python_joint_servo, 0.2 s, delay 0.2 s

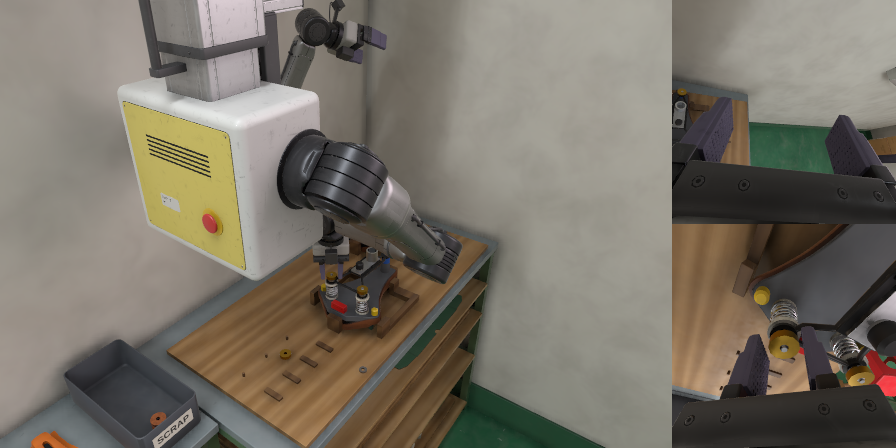R joints 45 9 -88 93 45 -87 45, 360 58 154, 0 0 -100, 64 -77 0, 36. L joints 59 13 -17 109 34 -90 43, 624 128 691, 82 -42 -39, -20 -85 49, 94. Torso joints 634. Base. Camera -518 -653 972, 68 53 -51, 61 -79 -1
right.servo_j([0.786, 0.156, -1.545, 1.617, 0.788, -1.514, 0.777])
right.gripper.move(0.036)
left.servo_j([1.030, 0.221, -0.295, 1.898, 0.589, -1.574, 0.752])
left.gripper.move(0.094)
torso.move(0.634)
base.move(0.000, 0.000, 0.000)

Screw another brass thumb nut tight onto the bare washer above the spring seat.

right.servo_j([0.847, 0.157, -1.617, 1.618, 0.845, -1.460, 0.429])
